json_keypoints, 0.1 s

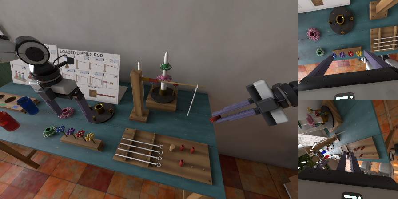R 489 -167 193, 0 71 -71, -58 -57 -58, 15. L 395 383 170, 0 0 -100, 0 -100 0, 128. Base. Camera 151 18 554, 71 16 -68, 22 -98 0
{"right": {"points": [488.3, -252.2, 277.2, 498.7, -157.1, 202.7, 478.6, -177.1, 182.5]}, "left": {"points": [394.8, 383.0, 290.3, 394.9, 309.1, 170.2, 394.7, 457.1, 170.4]}, "base": [0.0, 0.0, 0.000]}

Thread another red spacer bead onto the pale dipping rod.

{"right": {"points": [515.9, -264.0, 295.0, 525.8, -175.7, 213.7, 508.3, -182.4, 206.8]}, "left": {"points": [394.7, 383.2, 290.3, 394.9, 309.3, 170.2, 394.7, 457.3, 170.3]}}
